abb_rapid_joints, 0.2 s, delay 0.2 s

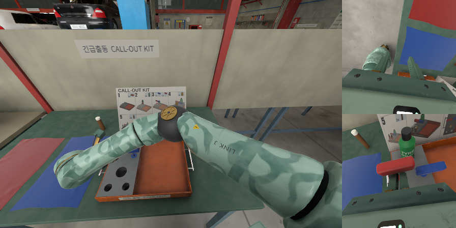R joints 95 -20 -114 70 82 -105 149, 535 114 120, 72 -21 -66, -28 -96 1, 5. L joints 61 75 -37 106 140 -140 -29, 422 444 233, 0 0 -100, 94 -34 0, 50. Torso joints 312. Base. Head -20 38. Camera 158 -29 560, 74 -27 -62, -34 -94 0
T_ROB_R: MoveAbsJ [95.1,-20.0,-113.6,69.9,82.0,-104.9,149.5], vmax, fine, tool0;
T_ROB_R: g_MoveTo 5.4;
T_ROB_L: MoveAbsJ [61.5,74.8,-37.2,106.0,139.8,-140.2,-29.5], vmax, fine, tool0;
T_ROB_L: g_MoveTo 50.1;
Set_torso [311.9];
Set_base [0.0,0.0,0.0];
Set_head [-19.7,38.0];

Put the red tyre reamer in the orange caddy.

T_ROB_R: MoveAbsJ [94.3,-20.3,-113.9,69.0,81.1,-104.1,149.0], vmax, fine, tool0;
T_ROB_R: g_MoveTo 0.0;
Set_base [0.0,-0.2,0.0];
